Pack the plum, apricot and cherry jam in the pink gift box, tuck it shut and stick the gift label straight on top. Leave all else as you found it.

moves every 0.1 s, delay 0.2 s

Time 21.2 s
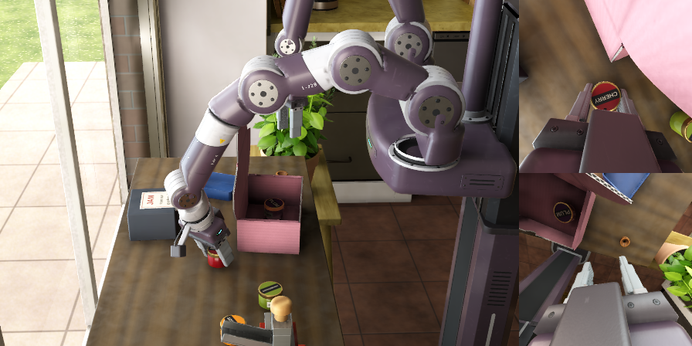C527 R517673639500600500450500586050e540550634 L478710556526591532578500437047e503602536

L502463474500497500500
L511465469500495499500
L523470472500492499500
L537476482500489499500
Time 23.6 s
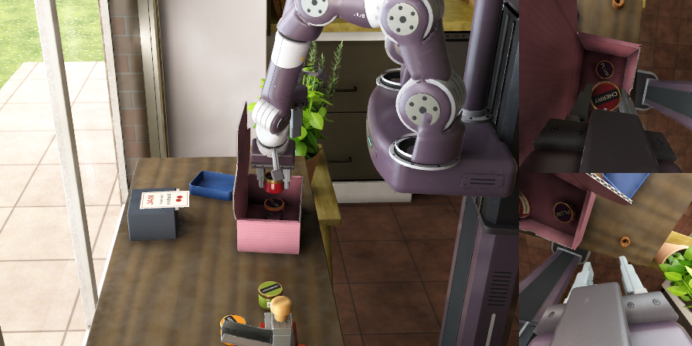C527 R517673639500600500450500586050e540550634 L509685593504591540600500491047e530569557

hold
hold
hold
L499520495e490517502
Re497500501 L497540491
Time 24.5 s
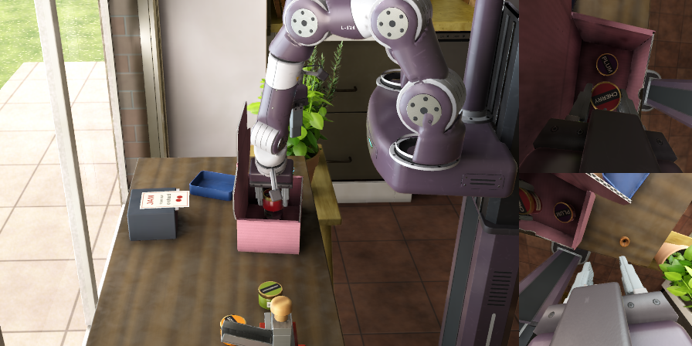C527 R517673639500600500450500586050e540550634 L508702591505591540600499491047e524585558

L502513505
L501507503
hold
L501501500500500500511
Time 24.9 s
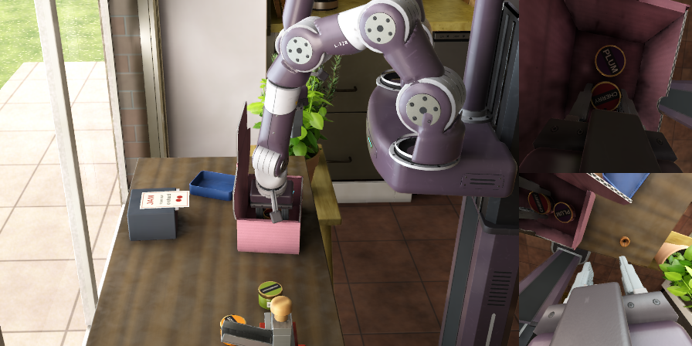C527 R517673639500600500450500586050e540550634 L508711593504591540600500491047e524592560

hold
hold
L501499499
L501495499
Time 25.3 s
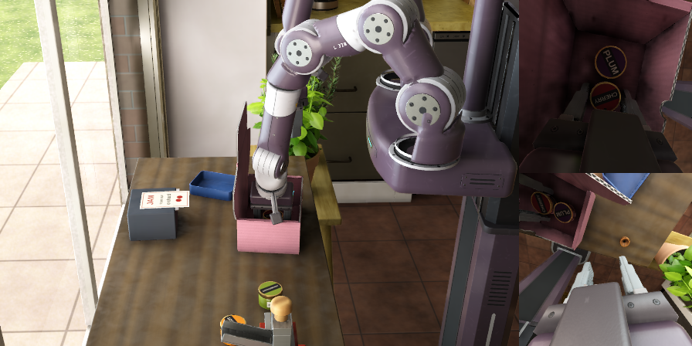C527 R517673639500600500450500586050e540550634 L508712593504591540600500491058e524593560

L502476499
L503456499
L502451494500498500500
L501458487499495499500
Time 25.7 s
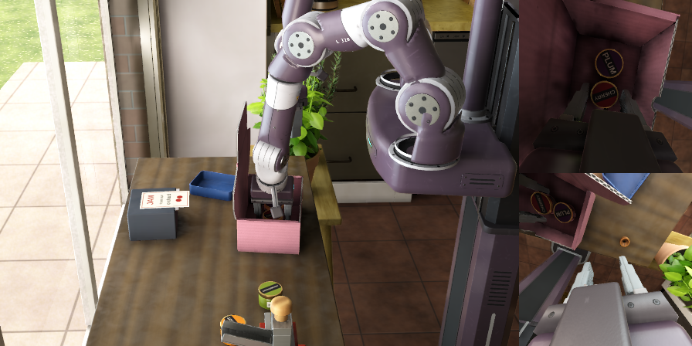C527 R517673639500600500450500586050e540550634 L509702593503591540600500492058e526584559

L499470475497491498500
L497480464496487497504
L495489455495484496500
L495494450495482496500
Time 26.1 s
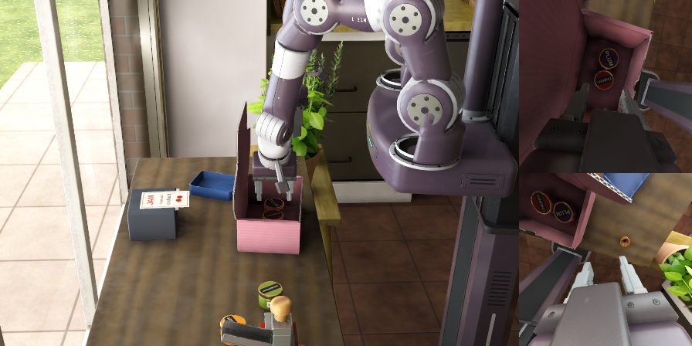C527 R517673639500600500450500586050e540550635 L508689583500593537600498505063e529570552

L494495448494481497500
L495496448494481496505
L495496448494482496500
Re501500500 L495496448494482496505e489490474
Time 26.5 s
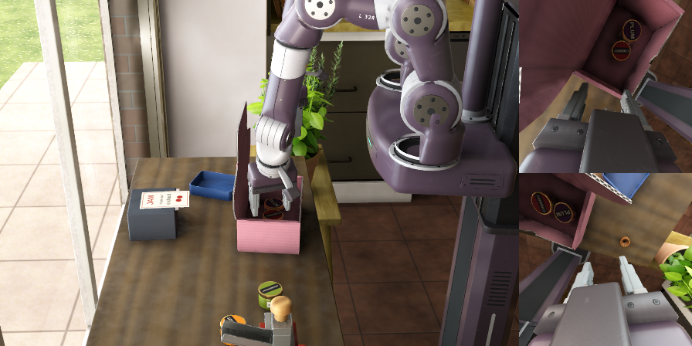C527 R517673639500600500450500586050e540550635 L505686561496595530595494531067e528565540

L495497449493481497500
L494498450493482497500
L493500451494482497500
L492502453494482496500
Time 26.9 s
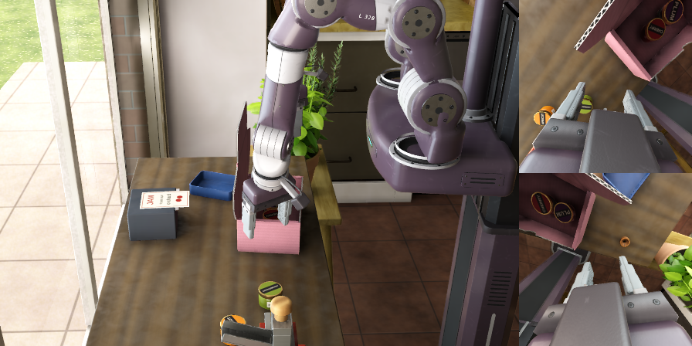C527 R517673639500600500450500586050e540550634 L503685540494598521583493556072e524562529

L491505455494483496500
L490507457494483497500
L489510460494484497500
L488512462494484497500
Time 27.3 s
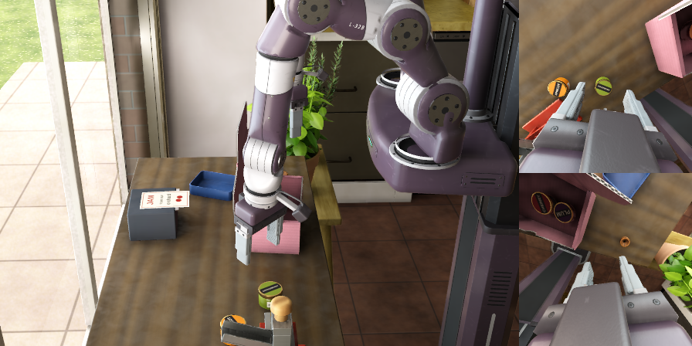C527 R517673638500600500450500586050e540550634 L498687521495599513565494575072e518562517

L487514463495484497500
L486516464495485498500
L486516465494485498500
L486515467494486498500
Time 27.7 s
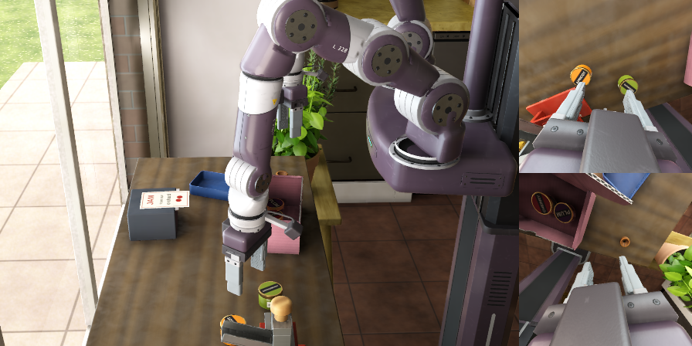C527 R517673638500600500450500586050e540550634 L493693505498600505547496588072e512569508

L492509479496491499500
hold
L501499499
hold
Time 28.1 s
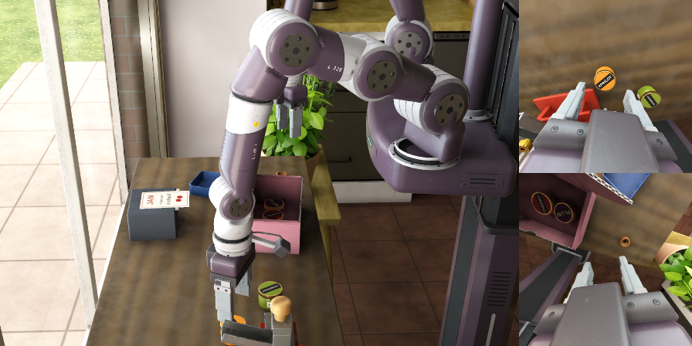C527 R517673638500600500450500586050e540550634 L489697496500600500534500594072e511574504

hold
hold
L500500501
hold
L500499501
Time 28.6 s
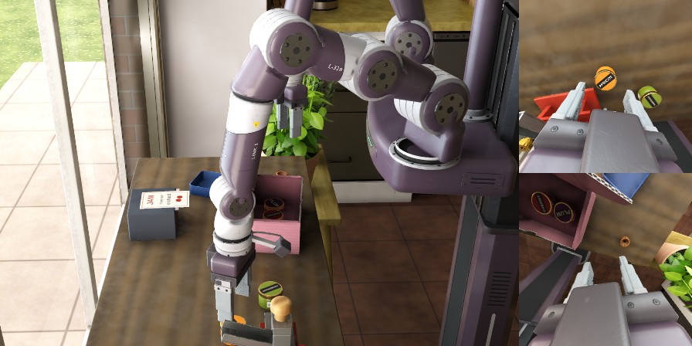C527 R517673638500600500450500586050e540550634 L489697496500600500534500594072e510574505

hold
hold
L501499500
L501509500
L499525500
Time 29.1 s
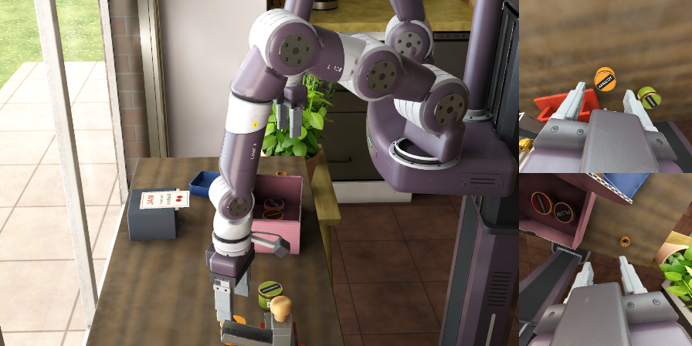C527 R517673638500600500450500586050e540550634 L488697496500600500534500594072e510574505

L499534500
L500531500
L500521500500500500489
L501511500
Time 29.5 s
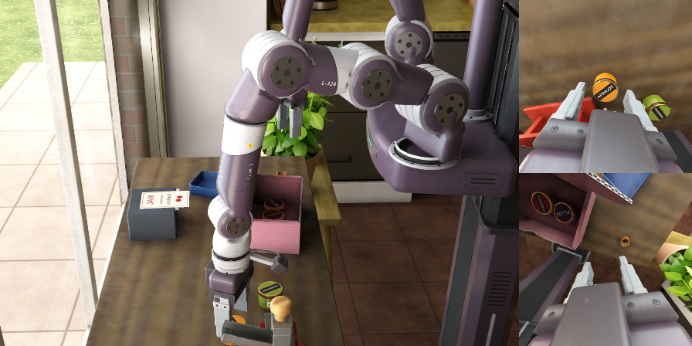C527 R517673638500600500450500586050e540550634 L488709496500600500534500594072e506585503

hold
hold
hold
L501499500500500500475
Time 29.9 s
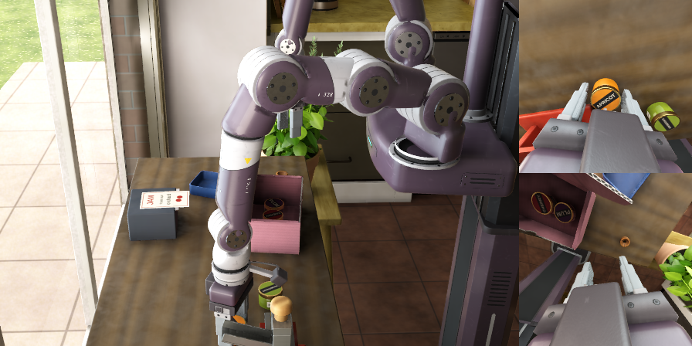C527 R517673638500600500450500586050e540550634 L488713496500600500534500594061e506588503

hold
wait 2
L501498501
L501491501
L501482502
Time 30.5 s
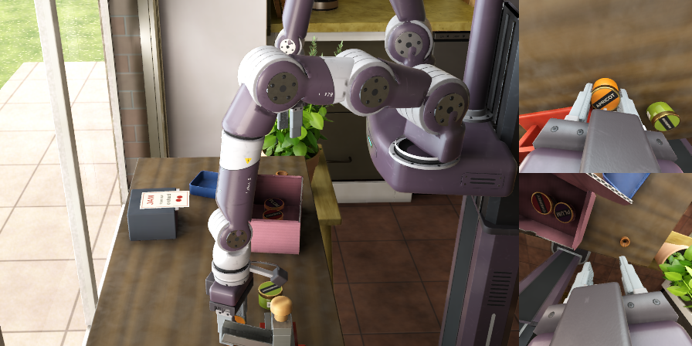C527 R517673638500600500450500586050e540550634 L488713496500600500534500594048e506588503

L503471507500502500500
L506464514500506500500
L510465527500511500500
L514470539500516500500
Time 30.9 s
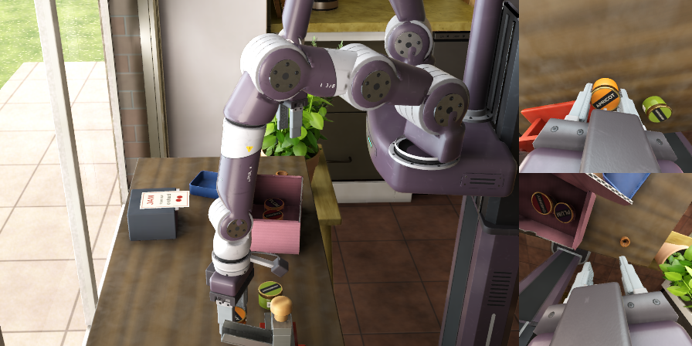C527 R517673638500600500450500586050e540550634 L489704498500600500536500593048e508578506

L516474545501519500500
L517475547501520499500
L517476547500519499500
L516478547500519500500
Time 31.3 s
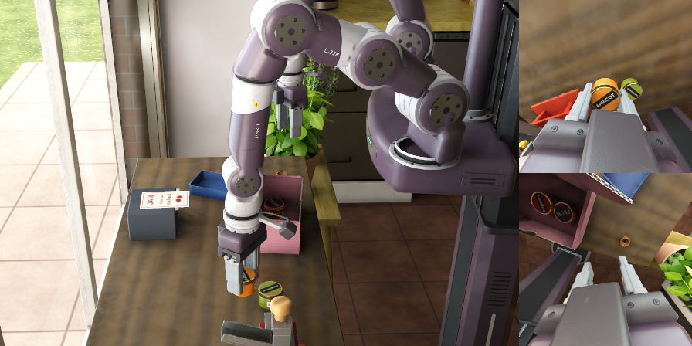C527 R517673638500600500450500586050e540550634 L494691514500600500557500582048e512565519

L515482547501519500500
L515486547501519499500
L513490547501519499500
L511494548501519500500
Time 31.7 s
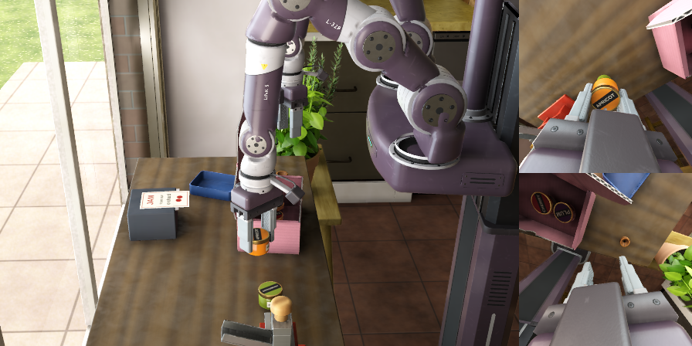C527 R517673639500600500450500586050e540550634 L500683534500600500578501563048e516557536

L509499548501518500500
L508502548500518500500
L507505547500517500500
L507507547501517500500
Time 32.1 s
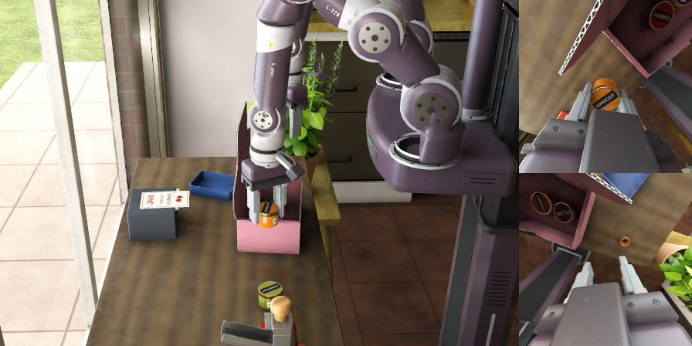C527 R517673639500600500450500586050e540550634 L505681554500600500592500540048e520556552

L507508548501517500500
L507508545501516500500
L505505528501510500500
L502501510501504500500
